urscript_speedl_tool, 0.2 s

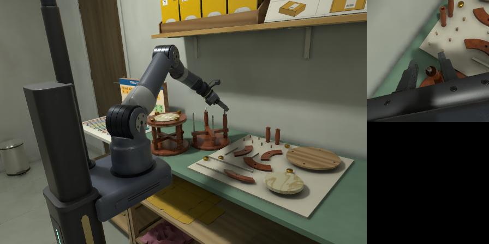R 209 383 1396, 73 69 2, 2 1 -100, 39. Base. Camera 583, -2 31 95, 100 7 0

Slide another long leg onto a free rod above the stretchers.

speedl(in_tool([0.087, 0.088, 0.114, 0.11, 0.00, -0.12]), a=5)
rq_move(157)
set_base([0.000, 0.000, 0.00])
